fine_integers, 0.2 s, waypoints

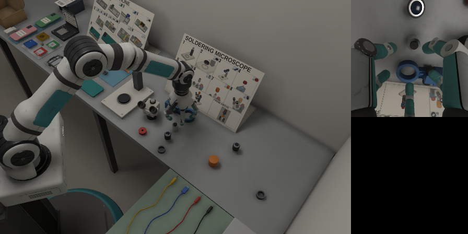R 646 185 849, 0 0 -100, 15 99 0, 78, tips 0 -47 147, 45 -14 146, 27 38 147, -28 38 146, -45 -15 146. Base. Camera 386 -641 1930, 17 59 -79, 97 -26 2
64608,18486,84948,-2326,-31324,30,7796,0,-4705,14657,4514,-1435,14649,2727,3776,14657,-2765,3841,14647,-4451,-1482,14637,0,0,0

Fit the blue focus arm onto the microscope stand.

66092,19829,84564,1541,-31372,-14,7750,0,-4679,14659,4472,-1433,14650,2712,3737,14631,-2723,3814,14650,-4483,-1500,14652,0,5,4
